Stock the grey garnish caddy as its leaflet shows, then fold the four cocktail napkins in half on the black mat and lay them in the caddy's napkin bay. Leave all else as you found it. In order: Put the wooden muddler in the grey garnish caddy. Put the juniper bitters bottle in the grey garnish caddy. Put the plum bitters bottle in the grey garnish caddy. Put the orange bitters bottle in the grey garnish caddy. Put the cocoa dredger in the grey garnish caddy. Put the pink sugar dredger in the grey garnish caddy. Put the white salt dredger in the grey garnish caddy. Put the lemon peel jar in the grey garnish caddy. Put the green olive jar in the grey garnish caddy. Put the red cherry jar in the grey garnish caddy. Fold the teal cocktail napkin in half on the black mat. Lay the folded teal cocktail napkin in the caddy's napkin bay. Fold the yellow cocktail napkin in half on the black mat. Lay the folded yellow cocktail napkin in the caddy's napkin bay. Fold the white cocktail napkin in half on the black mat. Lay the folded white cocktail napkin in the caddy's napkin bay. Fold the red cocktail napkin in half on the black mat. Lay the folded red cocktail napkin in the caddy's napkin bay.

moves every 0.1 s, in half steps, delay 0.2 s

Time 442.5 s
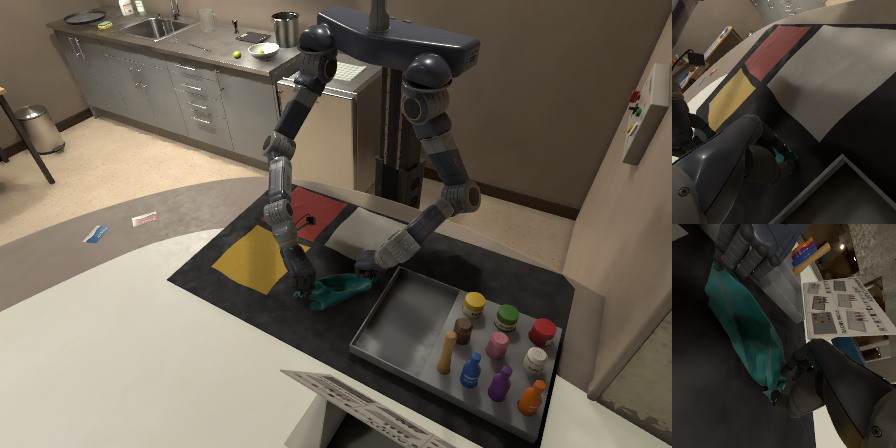C543 R469743441485595474568491428012t516528624i515566625m507544574r490540566l478539559e446688547 L522746454505600495575493434000t515462625i517447626m506457574r490460566l478461560e587700492

Rt499504500i500495500 Lt499493500
Rt500504500i500495500 L499496504t500493499
R500494502i501495500 L499494504t501493498
R500488502t501504500i501495500 L500488502t502483494i503515494m500500498r500500498l501500498
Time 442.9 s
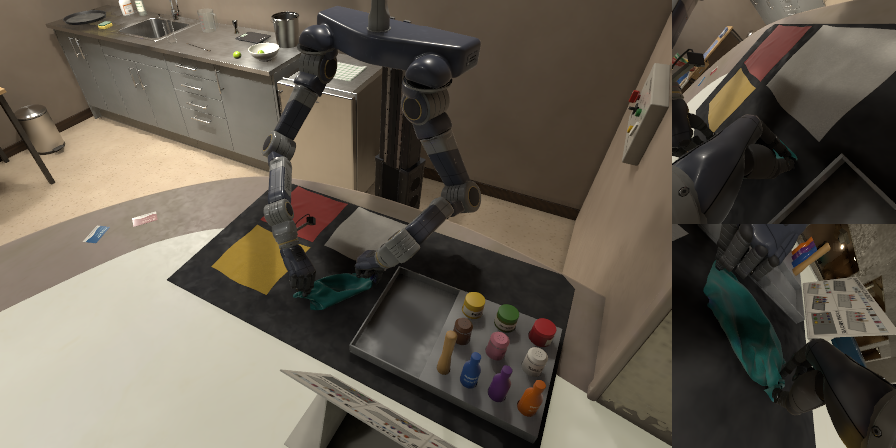C543 R469743441485595474568491428005t515532624i516560626m507544574r490540566l478539559e446688547 L522746454505600495575493434000t514461626i516447626m506457574r490460566l478461560e587700492

R499482504t500504500i501495500 L500482502t502475491i504522490m500500497r500500497
R499480504t500504500i500495500 L499478504t503472489i505526488m500500497r500500497l501500497
R499478504t500504500i501495499 L501476504i504526488m500500497r500500497
R499474504t500504500i501494499 L501474504m500500497r500500497l500500498
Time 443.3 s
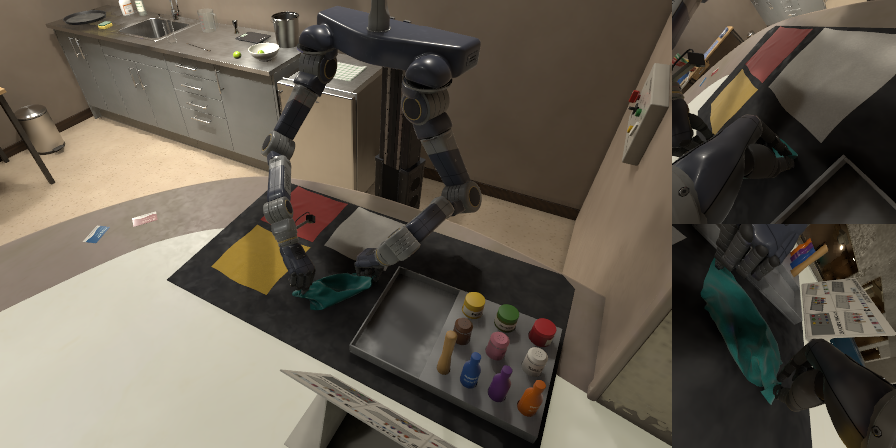C543 R468740440485595474568491428000t515537624i516554626m507544574r490540566l478539559e445688547 L522743454505600495575493434000t513459625i517448626m506457571r490460564l479461557e587700492

R499474504t500504500 L499474504t508475490m500500497r500500497l500500498
R500474502t500505500i500496499e489490496 L499474504m500500497r500500497l500500498
R498476502t500506500e489488496 L501474504m500500497r500500497l500499498
R497472504500502498500i500499500 L501470504500504500500m500500497l500499498
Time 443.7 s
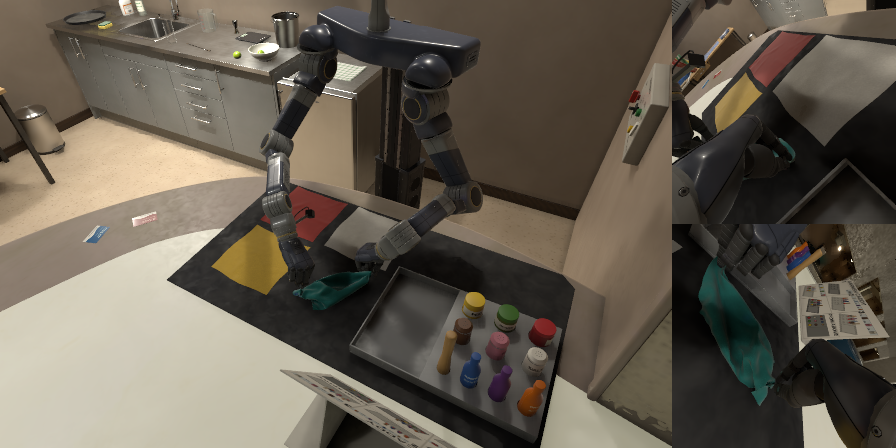C543 R468735440485595473568491428000t515539625i517551626m507544574r490540566l478539559e444687547 L522738454505600495575493434000t508457625i517452625m506456568r490460560l479460555e588699491

R495466503501506496500t501508497i501494498 L501466504502510500500m500500497r500499498l500499498
R493464503503508496500t501510496i501492497m500500498r500500498l501501498 L501462504502512502500l500499498
R494462501503508496500t501507497i501494498m500500497r500500497 L503458507502512502500m500499498r500499499e510480469
R492460500503508496500t500503499i500501500m500500497l500500498 L502458509504512503500r499499499l500499499e517470463
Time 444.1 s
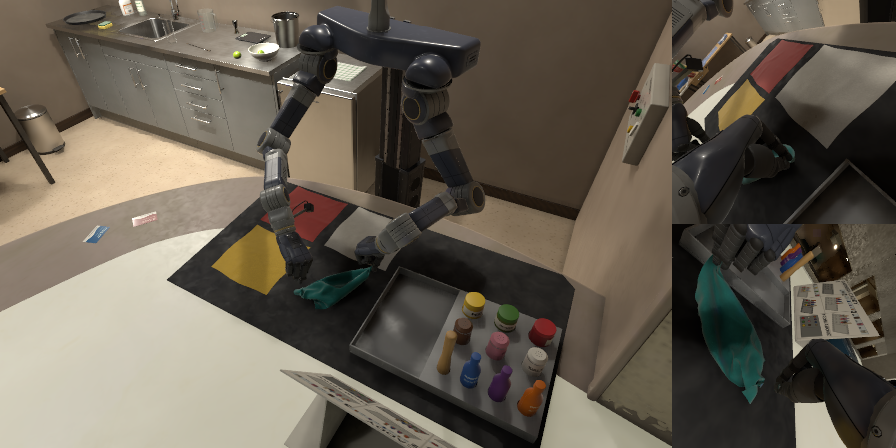C543 R467729440486596475566490426000t515540625i517551625m507544574r490540566l478539559e442685547 L522731454504600496572494431000t508457624i517452625m506456565r490459558l478459552e588697488

R491458502503508496500t500503499m500500499r500501500 L503458507504512501500e520462459
R493460503503508496500m500500501r500500501l500500501 L501458506502512502500r500499499e520460459
R494460501501506496500m500500502r500500502 L501458506502512502500r500498499e520458461
R491460502501506496500m500500502r500500502l500500502 L503458507504512503500e517456463
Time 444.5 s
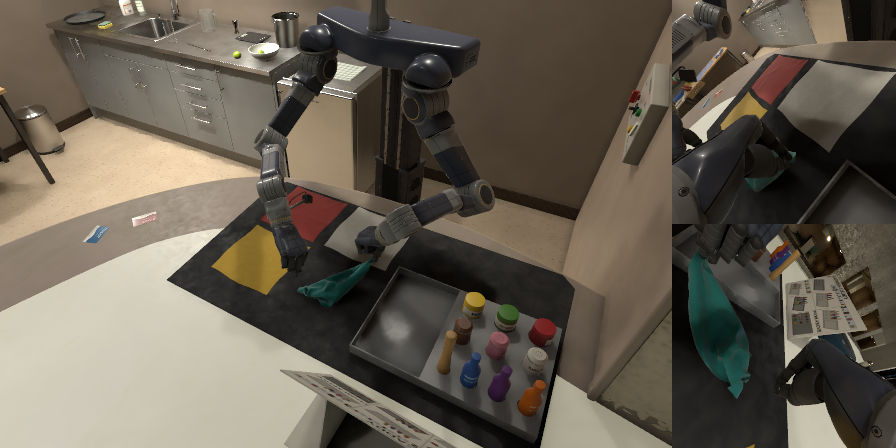C543 R466720440487597478561490421000t514539625i517550625m507544571r490540564l478539557e439682546 L522721455502600497564496424000t508457624i517452625m506455563r490458556l478458551e593689479

R491458502503508496500i500502500m500500502 L503458507504512503500t510476491e517454465
R493460503502508498500t500503499 L503458507504510503500i502512493e515454464
R493464503502506498500 L503460507502510500500t510484494i502509495e512454468
R494468501500506498500 L501466506502510500500e509458471
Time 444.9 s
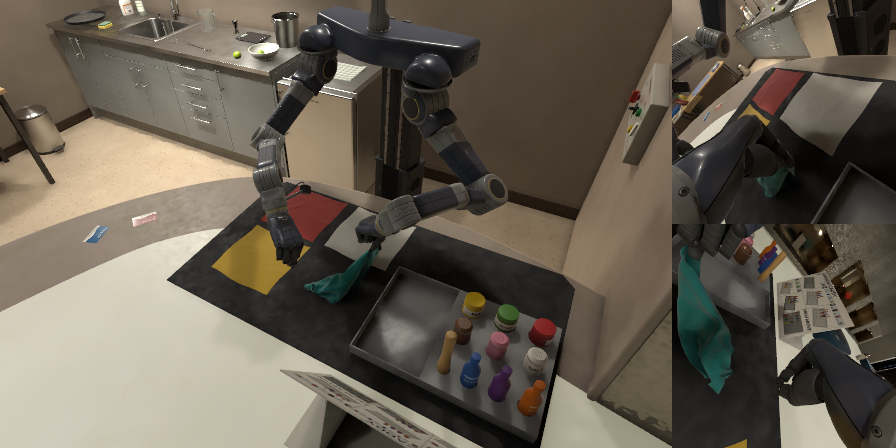C543 R464712440489597480557489418000t514539625i517550625m507544574r490540566l478539559e438680545 L523713456501600499558499419000t507449622i519463620m506454563r490457556l478458551e596682473

R494472501501504496500 L501472506502508502500e506464477
R495478503500504498500 L501476504502506502500e503476484
R497482504 L501480504e500486490
R499490504502502500500 L501488504502502500500
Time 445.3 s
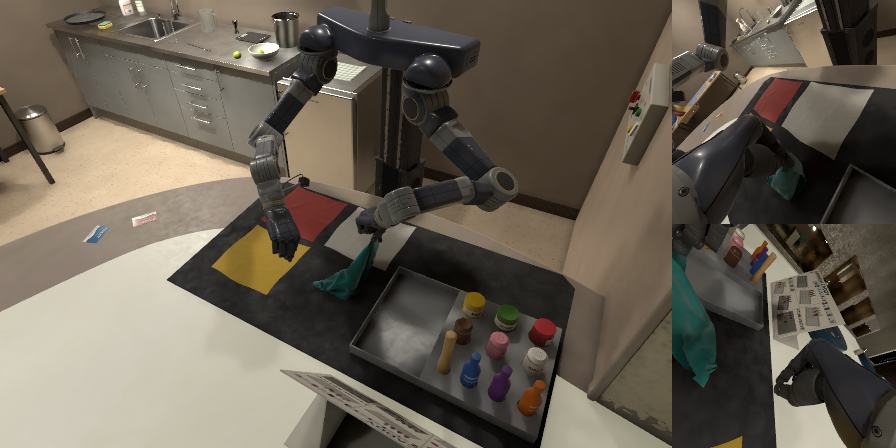C543 R463706440490598481553489416000t514538625i517550625m507544574r490540566l478539559e437677544 L523706457500600501553501415000t507449622i519463620m506454563r490457556l478458551e599673467

hold
hold
R499498504
hold
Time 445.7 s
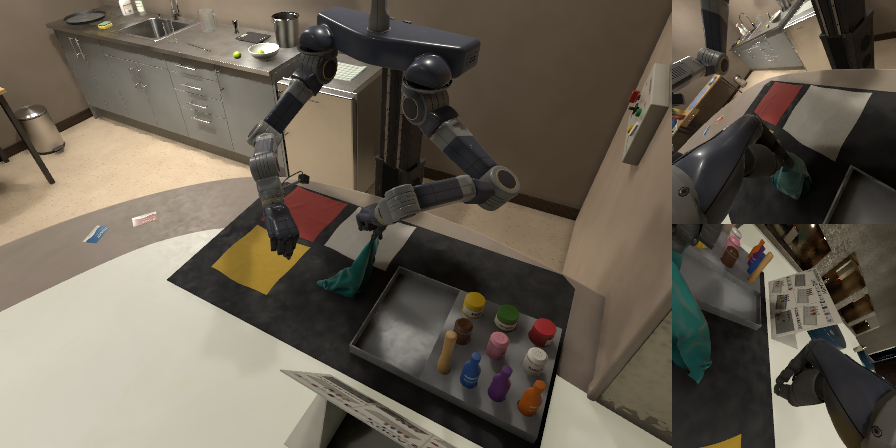C543 R463704440489598482552490415000t514538625i517550625m507544574r490540566l478539559e436676543 L523704457499600502551502414000t507449622i519463620m506454563r490457556l478458551e599671466

R499498504
L499498504
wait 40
Rt500504499
hold
hold
Ri500501500
hold
hold
Ri500502500
Rt501503499
hold
hold
Rt500504499
Ri500501500
hold
Ri500502500
Rt500503499
hold
hold
hold
Rt500504499
hold
hold
hold
hold
hold
Rt500503499
hold
hold
hold
Rl501500500
Rt501504499
hold
hold
Rt500504499
R503502505500502498500t500502499i500503500
R509510508500504498500t500495500i499510502
R516520511501510496500t500484500i498521502
R524530515503516494500t500481499i497524501
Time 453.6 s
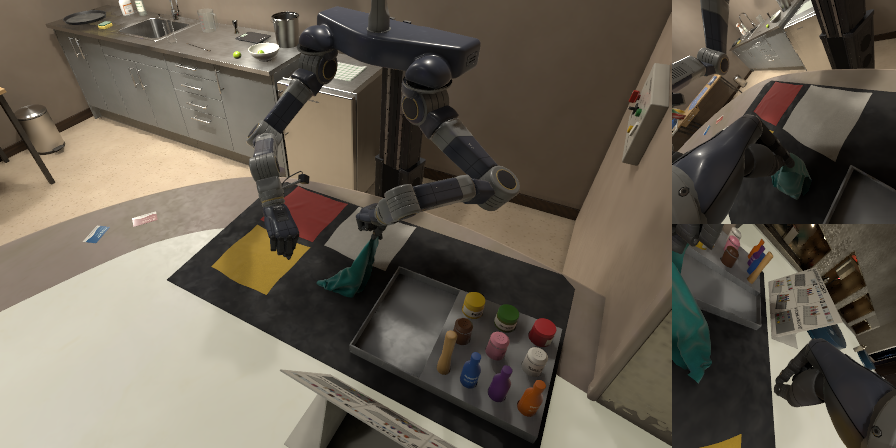C543 R463705440490598482551490415000t514538625i518550625m507544574r490540566l479539559e437677543 L523704457499600502551502414000t507449622i519463620m506454563r490457556l478458551e599671466

R529538518505518493500t500486499i498517498
R533544520507520493500i499507498
R537548521507524493500
R538550523505524493500
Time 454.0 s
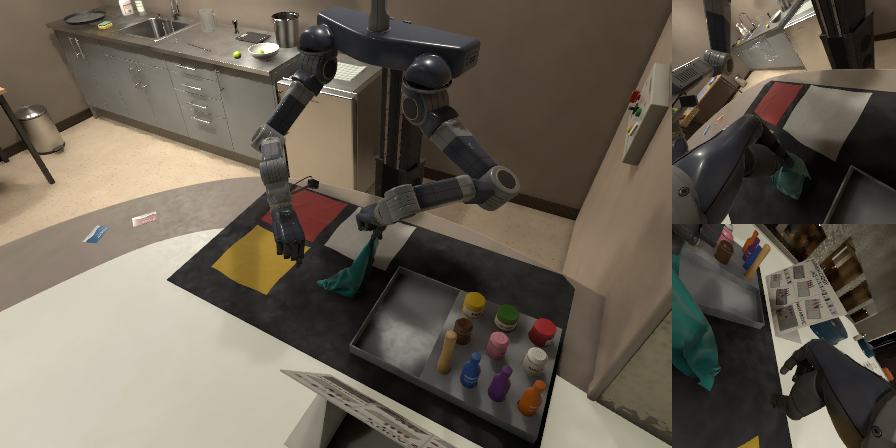C543 R469712443492599487540491409024t514520624i515574626m507544574r490540566l479539559e440682545 L523704457499600502551502414000t507449622i519463620m506454563r490457556l478458551e599671466

R536550523505524493500
R537550521507524493500t500501500e523520508
R535548521507524493500i500499500e522516504
R527542517505522493500
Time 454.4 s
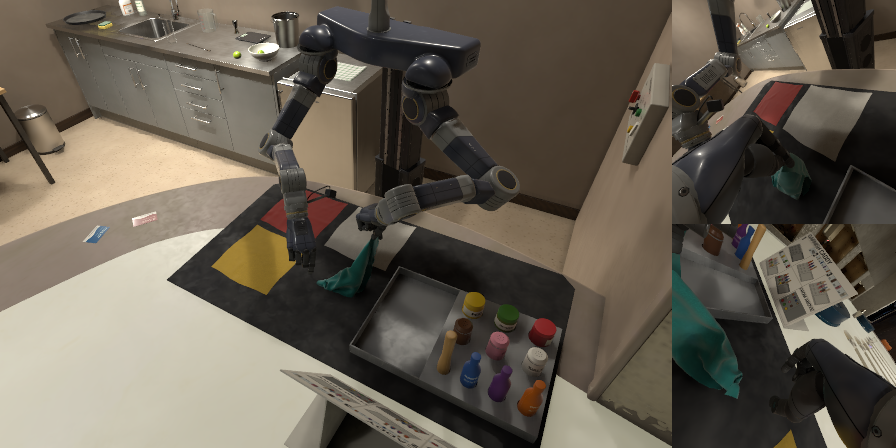C543 R476722447495600492525493403025t514519624i515574625m507544574r490540566l479539559e444688548 L523704457499600502551502414000t507449622i519463620m506454563r490457556l478458551e599671466

R522536514505518493500
R514530511503510496500
R509526508
R505524505
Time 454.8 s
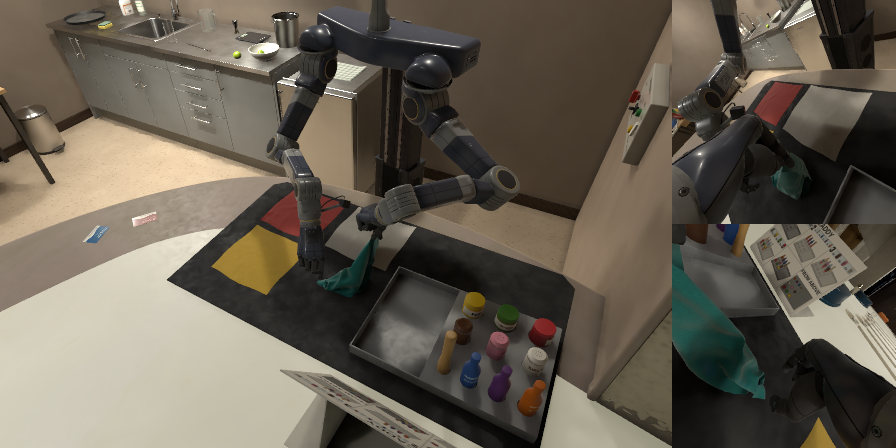C543 R483733450500600498507498400024t515520624i515574625m507544574r490540566l479539559e449692549 L523704457499600502551502414000t507449622i519463620m506454563r490457556l478458551e599671466

R503524505
R501524504
R501524504
R501524504
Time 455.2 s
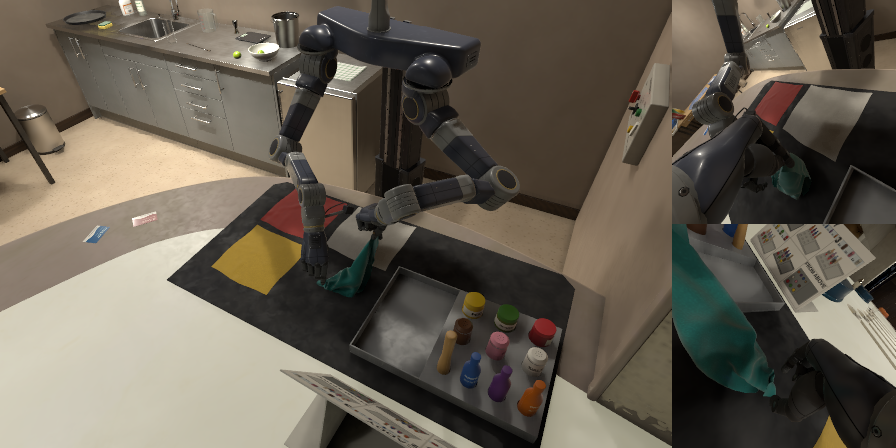C543 R484738451500600498507498400024t515520624i515574625m507544574r490540566l479539559e451693550 L523704457499600502551502414000t507449622i519463620m506454563r490457556l478458551e599671466

R499522504
R500516502
R500512502
R499510504
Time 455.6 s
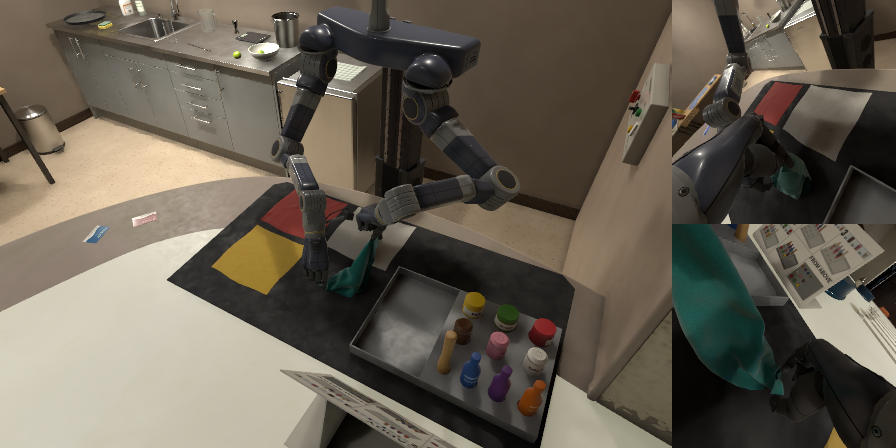C543 R484744451500600498507498400024t515520624i515574625m507544574r490540566l479539559e452694551 L523704457499600502551502414000t507449622i519463620m506454563r490457556l478458551e599671466

R499506504
hold
hold
hold
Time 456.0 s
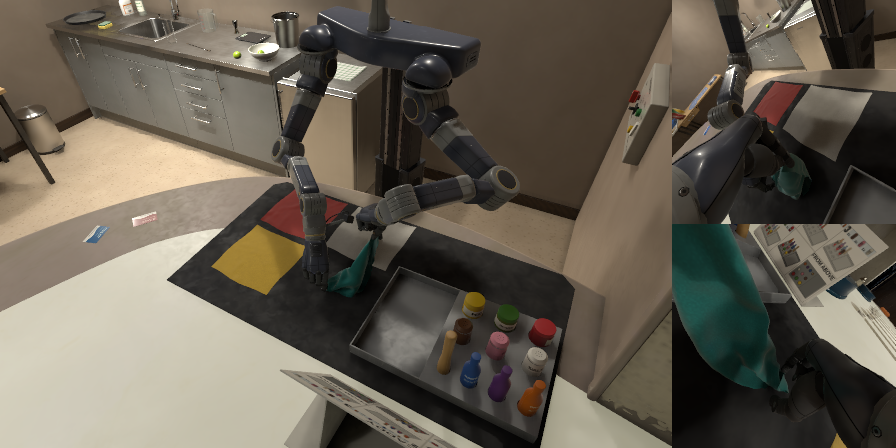C543 R484746451500600498507498400024t515520624i515574625m507544574r490540566l479539559e452695551 L523704457499600502551502414000t507449622i519463620m506454563r490457556l478458551e599671466

hold
hold
R502500502
hold
R500500502
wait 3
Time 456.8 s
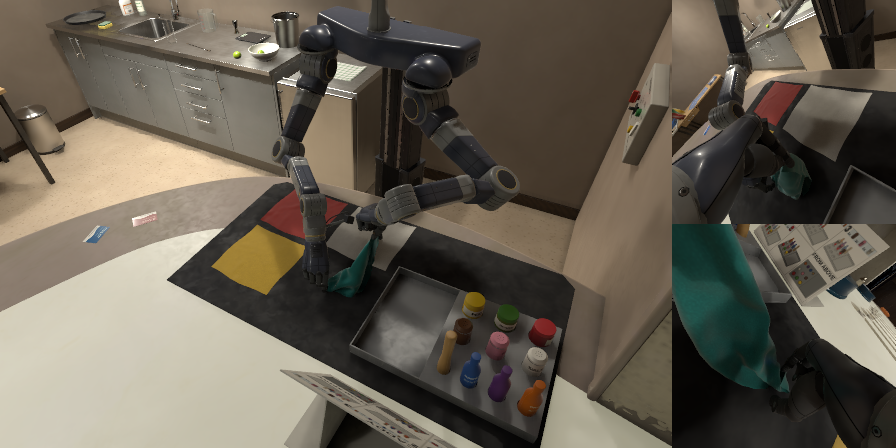C543 R484746451500600498507498400024t515520624i515574625m507544574r490540566l479539559e452695551 L523704457499600502551502414000t507449622i519463620m506454563r490457556l478458551e599671466

Rt500504501i500495500
hold
Rt500504500i500495500
Rt500505500i500495500
Rt500506500i500495500
Ri500494500
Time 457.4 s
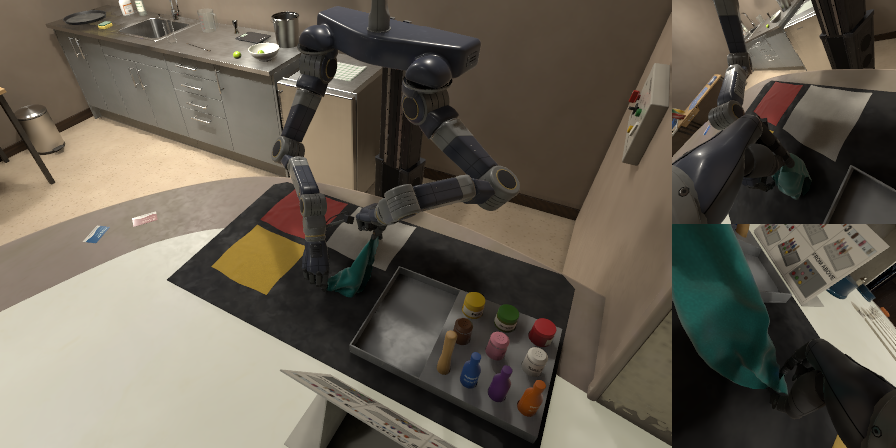C543 R484746451500600498507498400017t515524625i515568626m507544574r490540566l479539559e452695551 L523704457499600502551502414000t507449622i519463620m506454563r490457556l478458551e599671466

Rt500505500i500494500
R499500504t500505500i500494500
Rt500506500i501494500
Rt500506500i501494500
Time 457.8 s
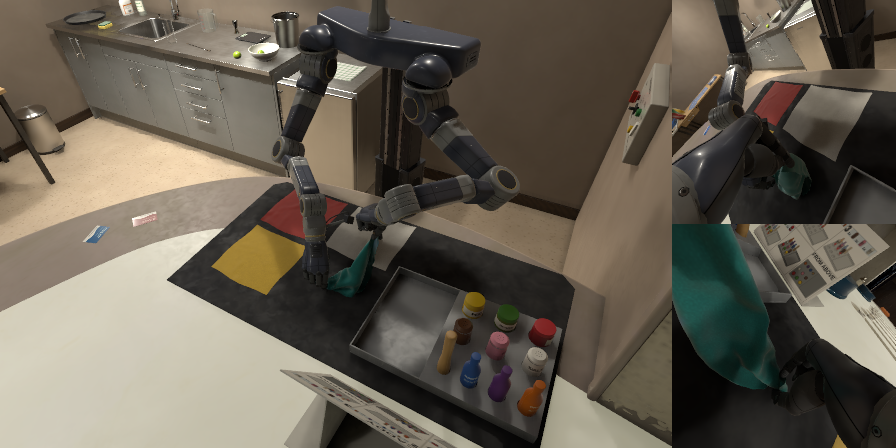C543 R484746451500600498507498400008t515530625i515561626m507544574r490540566l479539559e452695551 L523704457499600502551502414000t507449622i519463620m506454563r490457556l478458551e599671466

Rt500507500i501494500
Rt500508499i501493499
R500502502t500508499i501493498
Rt500508499i501493498
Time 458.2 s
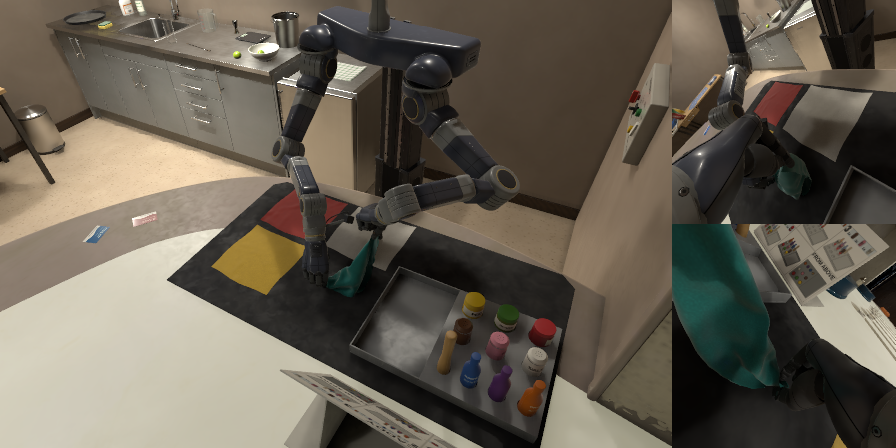C543 R484746451500600498507498400001t515534625i516556626m507544574r490540566l479539559e452695551 L523704457499600502551502414000t507449622i519463620m506454563r490457556l478458551e599671466

Rt500509499
R499500504i500497499
Rt501515495i502488496m500500498r500500499l500500499
Rt503523491i504480492m500500497r500500497l500500497
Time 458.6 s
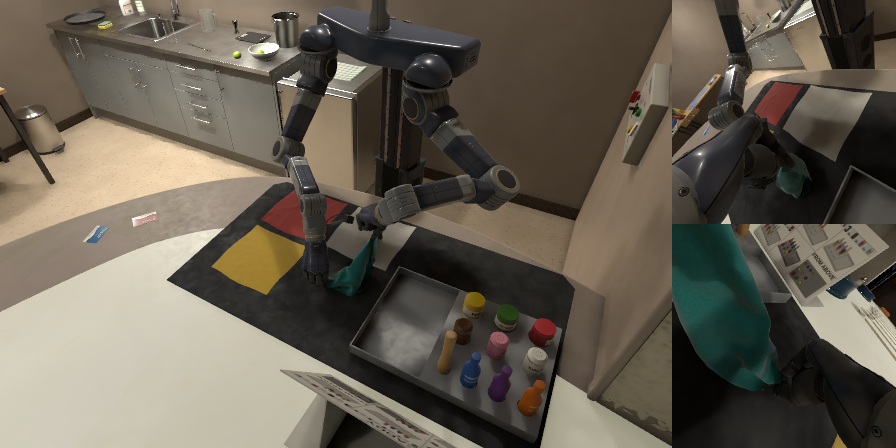C543 R484746451500600498507498400000t515537626i516553626m507544574r490540566l479539559e452695551 L523704457499600502551502414000t507449622i519463620m506454563r490457556l478458551e599671466

Rt503526489i504475489m500500497
Rm500500497r500500497l501500497
Rm500500497r500500497
Ri503476489m500500497l501501498
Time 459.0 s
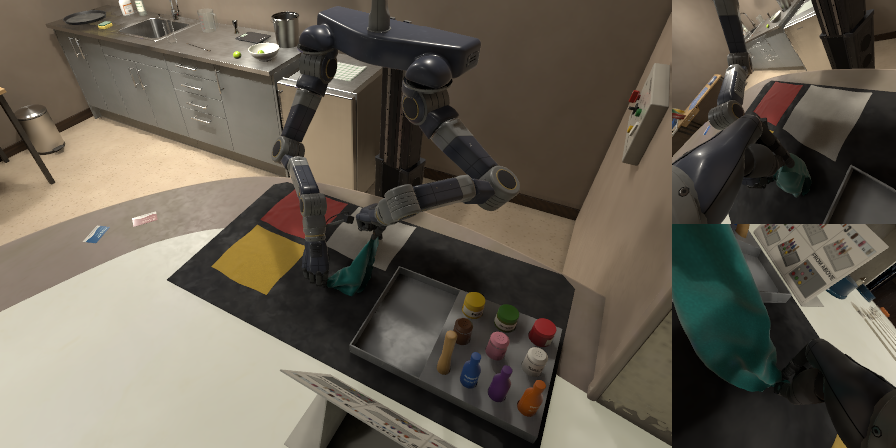C543 R484746451500600497507497400000t514539626i517553626m507544571r490540563l479539557e452695551 L523704457499600502551502414000t507449622i519463620m506454563r490457556l478458551e599671466

Ri503476489m500500497r500500497l500500498
R502502502m500500497l500500498
Rm500500497r500501497l500500498
Rm500500497l500501498
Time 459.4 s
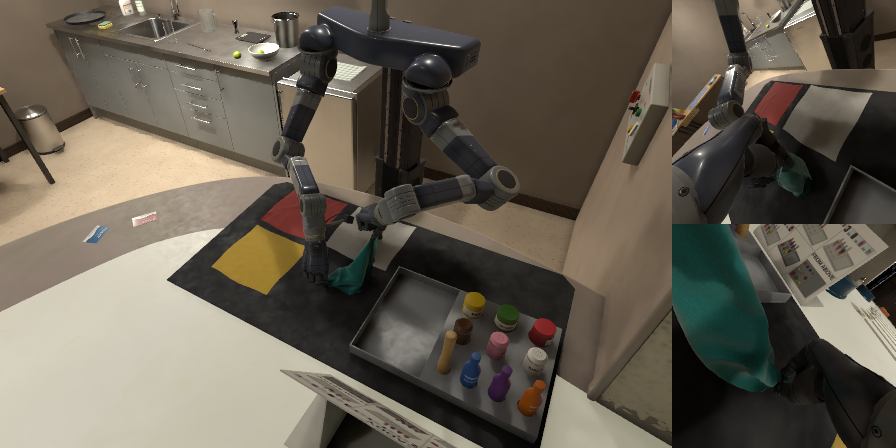C543 R484746451500600498507498400000t514539625i517553626m507544567r490540560l479540554e452695551 L523704457499600502551502414000t507449622i519463620m506454563r490457556l478458551e599671466

Rm500501498
Rm500501498r499501499l500501499
Rl500501499
Rr500501499
R499502504r500501499
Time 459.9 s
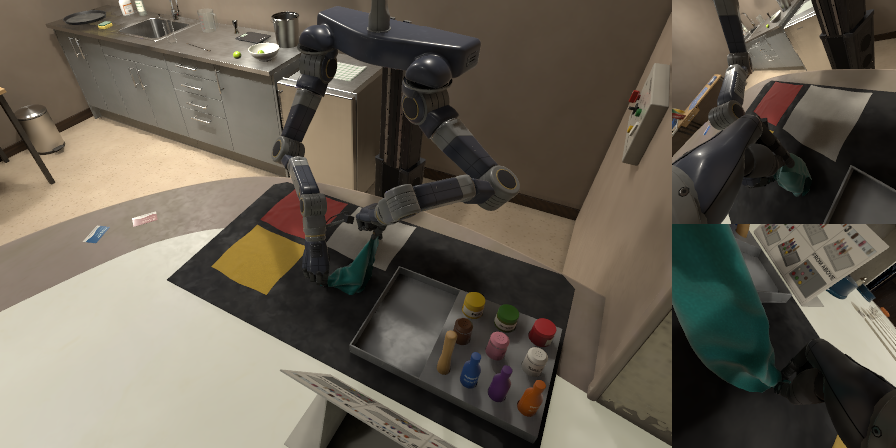C543 R484746451500600498507498400000t514539625i517553626m507545563r490542557l478541551e452695551 L523704457499600502551502414000t507449622i519463620m506454563r490457556l478458551e599671466

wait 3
R498498502r500501500
R494492501
R490484500
R488476500
R488472498
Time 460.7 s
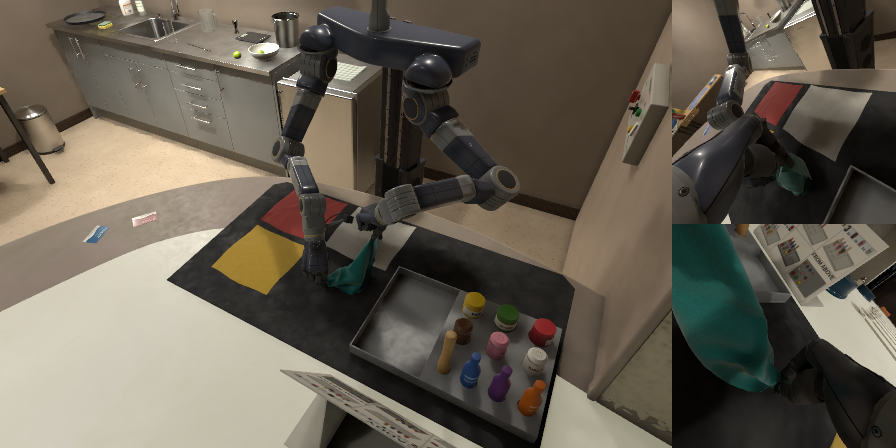C543 R483745451500600498507498400000t514539625i517553626m507545563r490543556l478541551e452695551 L523704457499600502551502414000t507449622i519463620m506454563r490457556l478458551e599671466

R488472498
R488472498
R486472497
R486472497
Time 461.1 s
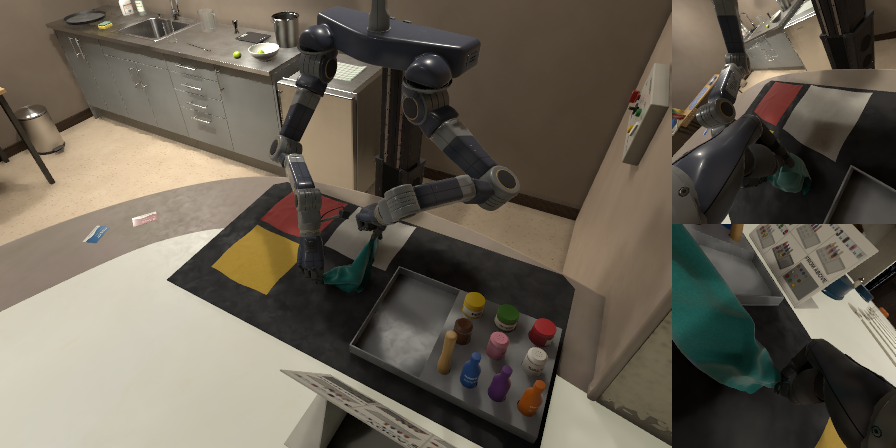C543 R481740450500600498507498400000t514539625i517553626m507545563r490543556l478541551e451693551 L523704457499600502551502414000t507449622i519463620m506454563r490457556l478458551e599671466

R486470497
R485466495498496502500
R481462492497490504500
R479458492497488504500
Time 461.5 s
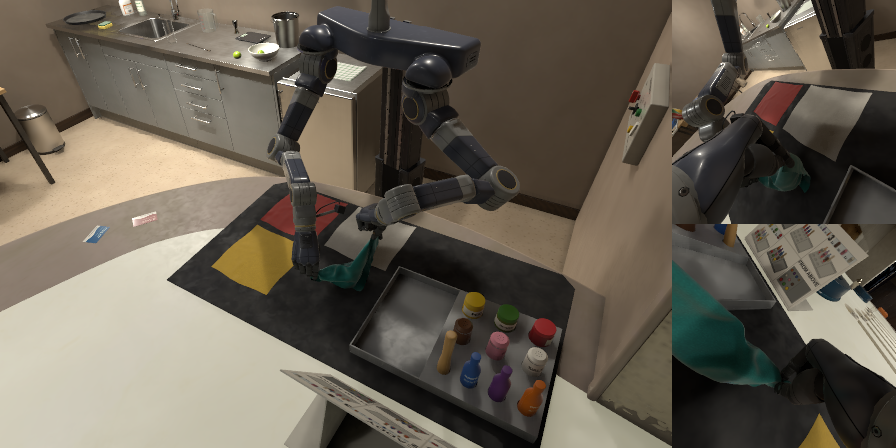C543 R477733448500600497508497400000t514539625i517553626m507545563r490543556l478541551e448691549 L523704457499600502551502414000t507449622i519463620m506454563r490457556l478458551e599671466

R479458494495490503500
R479458494495490503500
R479458492497490504500
R479456492497492504500e480474488
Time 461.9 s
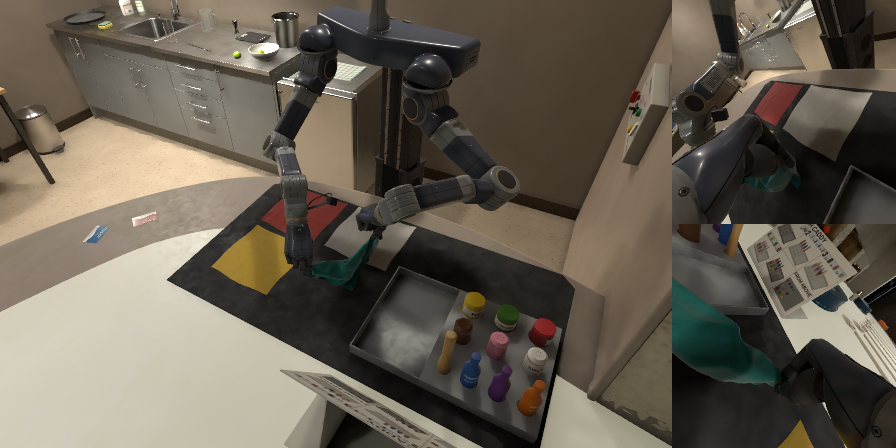C543 R472724446497600494517495402000t514539625i517553626m507545563r490543556l478541551e445688548 L523704457499600502551502414000t507449622i519463620m506454563r490457556l478458551e599671466

R479458492496492501500
R479458492496490501500
R479458494497490504500
R479460494497490504500
